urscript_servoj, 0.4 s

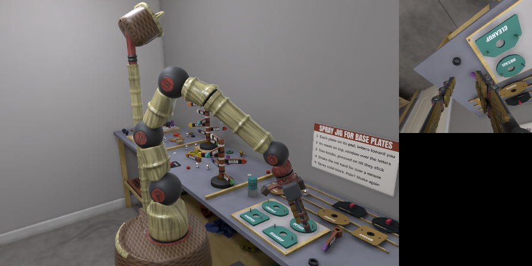R joints 37 -14 35 108 15 31 -31, 463 -277 150, 36 -10 -93, 30 95 1, 47. Torso joints 96. Base. Camera -120 -1066 761, 26 92 -28, 96 -28 -5
servoj([0.6453, -0.2395, 0.6131, 1.8827, 0.2697, 0.5370, -0.5491])
rq_move(163)
set_torso([0.096])
set_base([0.000, 0.000, 0.0000])

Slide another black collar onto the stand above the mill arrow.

servoj([0.6938, -0.1233, 0.6987, 1.8047, 0.3758, 0.4330, -0.7310])
